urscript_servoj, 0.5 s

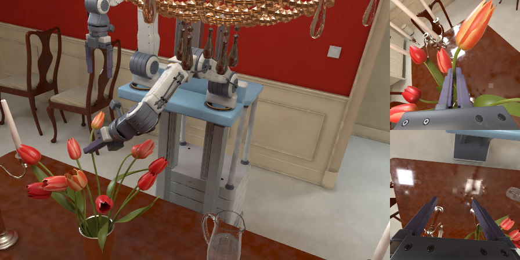R joints 6 -9 117 0 71 -6, 551 -215 577, 0 0 -100, 0 100 0, 80. L joints -3 57 57 52 73 48, 851 -26 448, -2 -75 -66, -91 29 -31, 5. Torso joints 909. Camera 1561 586 1000, -83 -32 -45, -40 91 9
servoj([0.1112, -0.1515, 2.0466, 0.0000, 1.2467, -0.1110]) # right
rq_move(0) # right
servoj([-0.0478, 0.9990, 1.0021, 0.9089, 1.2735, 0.8334]) # left
rq_move(238) # left
set_torso([0.909])

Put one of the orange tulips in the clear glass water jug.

servoj([-0.0668, 0.8137, 1.0548, 0.9305, 1.2730, 1.0127]) # left
rq_move(233) # left
